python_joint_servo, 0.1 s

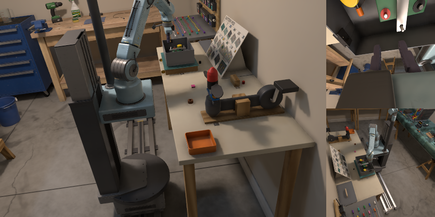R joints -51 34 13 89 -23 69 44, 329 472 991, -7 0 -100, 1 -100 0, 35. Torso joints 500. Base. Camera 214 -1300 1539, 1 85 -52, 99 -8 -11
arm.servo_j([-0.886, 0.598, 0.223, 1.561, -0.409, 1.207, 0.772])
arm.gripper.move(0.035)
torso.move(0.500)
base.move(0.000, 0.000, 0.000)

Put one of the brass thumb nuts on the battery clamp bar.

arm.servo_j([-1.055, 0.597, 0.168, 1.539, -0.496, 1.174, 0.960])
